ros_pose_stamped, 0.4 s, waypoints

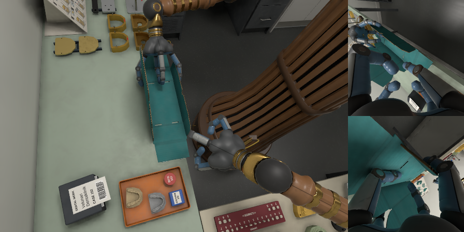R 609 -76 881, -1 80 -59, -2 59 80, 31, tips 0 -30 179, 77 -5 184, 0 20 179, -86 -2 179. L 531 224 955, 33 -63 -71, -76 27 -59, 15, tips 0 0 178, 35 0 132, 0 -34 132, -34 0 132. Base. Camera 744 397 1624, -19 -37 -91, -97 20 12
right_pose: {position: {x: 0.6090, y: -0.0764, z: 0.8812}, orientation: {x: 0.010, y: -0.893, z: -0.451, w: 0.002}}
right_gripper: {position: 0.0310}
right_thumb: {thumb_x: 0.0000, thumb_y: -0.0304, thumb_z: 0.1792}
right_index: {index_x: 0.0773, index_y: -0.0052, index_z: 0.1836}
right_middle: {middle_x: -0.0004, middle_y: 0.0202, middle_z: 0.1795}
right_ring: {ring_x: -0.0857, ring_y: -0.0019, ring_z: 0.1788}
left_pose: {position: {x: 0.5308, y: 0.2241, z: 0.9548}, orientation: {x: 0.468, y: -0.796, z: 0.383, w: 0.017}}
left_gripper: {position: 0.0151}
left_thumb: {thumb_x: 0.0000, thumb_y: 0.0004, thumb_z: 0.1784}
left_index: {index_x: 0.0346, index_y: -0.0003, index_z: 0.1319}
left_middle: {middle_x: 0.0001, middle_y: -0.0343, middle_z: 0.1319}
left_ring: {ring_x: -0.0338, ring_y: -0.0001, ring_z: 0.1322}
base: {forward: 0.0000, left: 0.0000, turn_left: 0.000}

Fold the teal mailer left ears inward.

right_pose: {position: {x: 0.6013, y: -0.0765, z: 0.8816}, orientation: {x: 0.007, y: -0.886, z: -0.463, w: 0.003}}
right_gripper: {position: 0.0385}
right_thumb: {thumb_x: 0.0000, thumb_y: -0.0381, thumb_z: 0.1812}
right_index: {index_x: 0.0725, index_y: -0.0059, index_z: 0.1838}
right_middle: {middle_x: -0.0004, middle_y: 0.0199, middle_z: 0.1798}
right_ring: {ring_x: -0.0815, ring_y: 0.0005, ring_z: 0.1794}
left_pose: {position: {x: 0.5310, y: 0.2239, z: 0.9546}, orientation: {x: 0.468, y: -0.796, z: 0.383, w: 0.017}}
left_thumb: {thumb_x: 0.0000, thumb_y: -0.0005, thumb_z: 0.1783}
left_index: {index_x: 0.0346, index_y: -0.0004, index_z: 0.1318}
left_middle: {middle_x: 0.0001, middle_y: -0.0344, middle_z: 0.1318}
left_ring: {ring_x: -0.0339, ring_y: -0.0001, ring_z: 0.1321}
